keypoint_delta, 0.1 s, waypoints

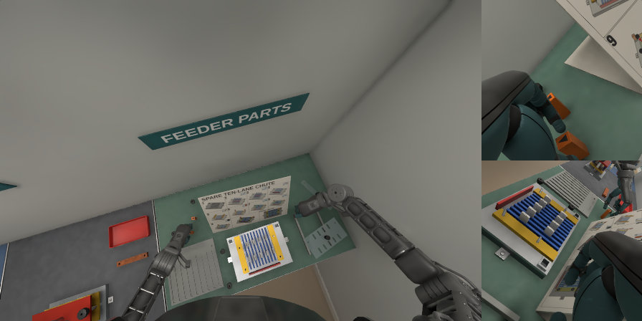R 300 855 64, 0 100 0, -92 0 -38, 21, tips 17 21 106, 17 72 107, 6 44 74, -10 41 66. L -263 943 -34, 0 100 0, -15 0 -99, 17, tips 15 -24 124, 15 -69 125, 7 -43 75, -10 -41 66. Base. Head 0 69. Camera 992, 0 93 36, 100 0 0

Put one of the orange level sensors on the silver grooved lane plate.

R500500500495501498504500501t500500500i500500501m500500500r500500499 L500500500501500507499500493t500495500i500503500m500500500r500500500 B500500500 E500499
